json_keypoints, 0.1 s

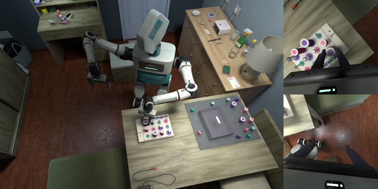R 381 -355 252, 0 0 -100, 0 -100 0, 128. L 530 37 102, 23 -3 -97, -17 -98 -1, 45. Base. Camera 1007 124 1375, -49 -12 -86, -22 98 -1
{"right": {"points": [380.9, -355.4, 371.6, 381.1, -281.4, 251.6, 380.9, -429.4, 251.6]}, "left": {"points": [502.5, 41.4, 218.6, 524.9, 5.6, 101.7, 536.1, 69.1, 102.2]}, "base": [0.0, 0.0, 0.000]}

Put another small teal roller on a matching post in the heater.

{"left": {"points": [503.2, 42.1, 229.6, 525.1, 2.7, 112.7, 537.4, 73.2, 113.2]}, "base": [-0.1, 0.0, 0.000]}
